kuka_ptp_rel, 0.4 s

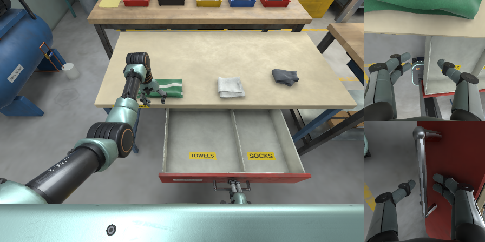R joints -46 0 100 -1 -12 1, 257 -237 682, 67 0 -74, 74 -1 67, 35, tips 0 -27 146, 12 26 146, -12 26 147. L joints 44 -8 53 2 -97 96, 624 130 877, -2 -13 -99, 0 -99 13, 54, tips 0 36 145, 12 -35 146, -12 -35 147. Torso joints 762. Base. Head 0 58. Camera 121 0 1509, 53 0 -85, 0 -100 0

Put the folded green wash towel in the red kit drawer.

R: PTP_REL {A1 -2.57, A2 0.02, A3 2.93, A4 0.08, A5 -0.35, A6 -0.06}
R: GRIP(33.7)
R: SET_index({index_x 0.0, index_y -1.3, index_z 0.1})
R: SET_middle({middle_x 0.0, middle_y -1.3, middle_z 0.1})
L: PTP_REL {A1 -0.06, A2 -0.01, A3 0.14, A4 -0.01, A5 -0.06, A6 0.00}
L: GRIP(54.1)
